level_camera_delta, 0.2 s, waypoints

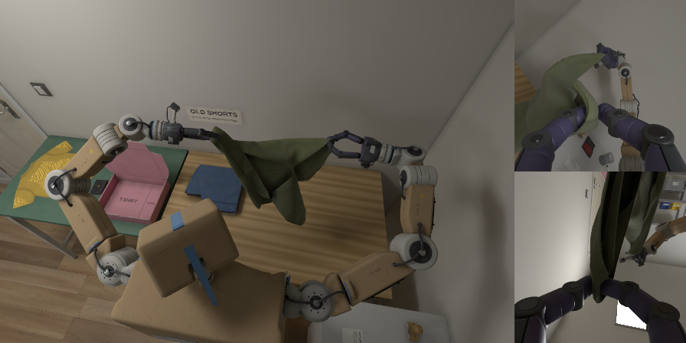R 198 680 615, -94 1 34, -33 6 -94, 0, tips 0 -10 144, 0 5 142. L -159 624 604, 98 19 0, 16 -83 -54, 0, tips 0 4 147, 0 -11 147. Base. Camera 2144, -4 80 60, 100 5 0

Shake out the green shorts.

R511463489490502494500t500525485i500468478 L494519516503498498500t500468478i500546466 B501500500
